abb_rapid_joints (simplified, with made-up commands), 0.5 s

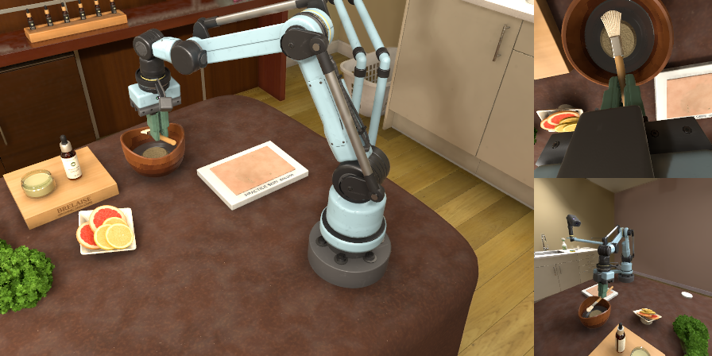R joints 29 29 110 -2 84 23, 410 -241 129, 7 -9 -99, -79 -61 0, 10. Camera 147 644 702, 2 -79 -62, -100 -3 1
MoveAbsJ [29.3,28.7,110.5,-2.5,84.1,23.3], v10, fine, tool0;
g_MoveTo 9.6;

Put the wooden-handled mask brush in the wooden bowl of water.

MoveAbsJ [31.7,42.5,111.4,1.3,93.3,20.4], v150, fine, tool0;
g_MoveTo 0.5;
